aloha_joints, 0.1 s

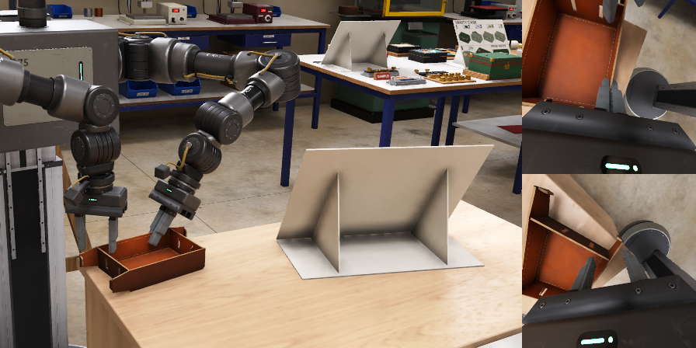R joints 103 5 -110 103 -69 9 48, 468 -44 903, -1 0 -100, -66 -75 1, 50. L joints 92 37 -111 118 -37 -2 -100, 459 87 882, 4 -57 -82, -100 -6 -1, 2. Torso joints 706. Base. Camera 1668 -598 1514, -74 59 -32, 61 79 6
[1.613, 0.642, -1.944, 2.059, -0.639, -0.041, -1.748, 0.02, 1.793, 0.094, -1.914, 1.796, -1.209, 0.152, 0.845, 0.46, 0.706, 0.000, 0.000, 0.000]

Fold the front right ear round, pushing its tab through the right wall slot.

[1.612, 0.642, -1.944, 2.057, -0.639, -0.037, -1.748, 0.00, 1.755, 0.089, -1.938, 1.786, -1.189, 0.105, 0.807, 0.41, 0.706, 0.000, 0.000, 0.000]
